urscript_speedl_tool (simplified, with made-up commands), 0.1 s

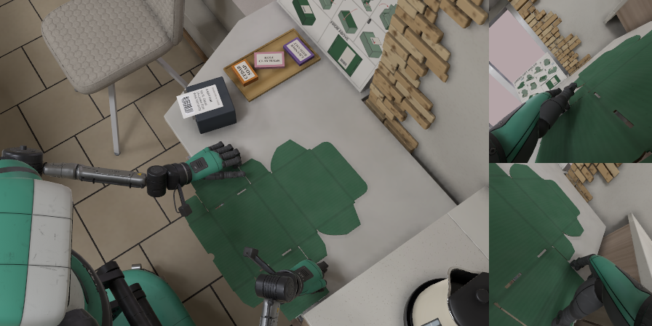R 76 1301 277, -2 99 -15, 77 11 63, 96, tips 15 -12 123, 24 106 124, 6 107 125, -10 41 66, -21 39 60. L -112 1337 599, 41 88 23, -77 47 -42, 0, tips 65 -96 80, 23 -80 105, 5 -84 111, -13 -78 106, -32 -68 91. Base. Camera 2041, -4 90 42, 100 5 0

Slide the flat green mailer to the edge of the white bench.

right: speedl(in_tool([0.074, -0.029, -0.055, -0.04, 0.12, 0.09]), a=5)
right: rq_move(0)
right: set_thumb([0.000, 0.000, 0.000])
right: set_index([0.000, 0.000, 0.000])
right: set_middle([0.000, 0.000, 0.000])
right: set_ring([0.000, 0.000, 0.000])
right: set_little([0.000, 0.000, 0.000])
left: speedl(in_tool([-0.009, -0.051, -0.051, -0.02, 0.16, 0.02]), a=5)
left: rq_move(255)
left: set_thumb([0.000, 0.000, 0.000])
left: set_index([0.000, 0.000, 0.000])
left: set_middle([0.000, 0.000, 0.000])
left: set_ring([0.000, 0.000, 0.000])
left: set_little([0.000, 0.000, 0.000])
set_base([0.000, 0.000, 0.00])
